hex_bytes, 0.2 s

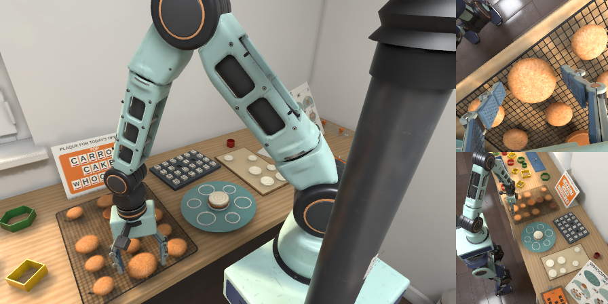R -208 613 463, -1 100 0, -96 -1 -28, 94. Base. Camera 647, 2 50 86, 100 -3 0

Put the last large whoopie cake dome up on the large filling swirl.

8008017D8800800800521800800800
